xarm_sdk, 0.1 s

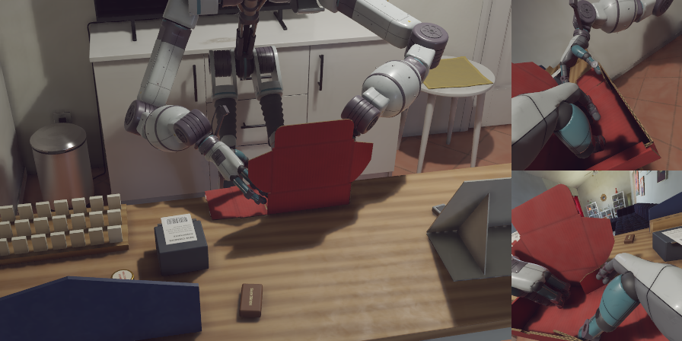R 770 -110 834, 5 75 -66, 100 -6 1, 107, tips 24 -5 154, 30 122 154, 7 121 155. L 776 50 803, 9 -1 -100, -7 100 -2, 35, tips 20 -31 152, 29 -86 154, 5 -87 154. Base. Camera 2343 -415 1902, -83 15 -54, 18 98 0
right.set_servo_cartesian([770.2, -109.6, 833.6, 179.4, -48.9, 87.3])
right.set_gripper_position(761)
right.move_thumb(24.4, -5.2, 153.6)
right.move_index(30.3, 122.1, 154.4)
right.move_middle(7.3, 121.4, 154.6)
left.set_servo_cartesian([775.7, 49.8, 803.1, -179.0, 4.9, -175.7])
left.set_gripper_position(249)
left.move_thumb(20.1, -31.0, 152.1)
left.move_index(29.3, -85.6, 153.7)
left.move_middle(5.5, -86.9, 153.9)
base.move(0.0, 0.0, 0.0)

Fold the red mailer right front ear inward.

right.set_servo_cartesian([768.6, -156.4, 836.4, 179.8, -49.0, 87.5])
right.set_gripper_position(811)
right.move_thumb(22.0, -12.1, 151.7)
right.move_index(29.4, 121.3, 154.4)
right.move_middle(6.6, 121.3, 154.8)
left.set_servo_cartesian([775.4, 48.8, 790.5, -178.2, 4.7, -175.8])
left.set_gripper_position(263)
left.move_thumb(21.2, -30.6, 152.4)
left.move_index(29.4, -86.6, 154.3)
left.move_middle(5.5, -87.6, 153.9)
base.move(0.0, -0.1, 0.0)
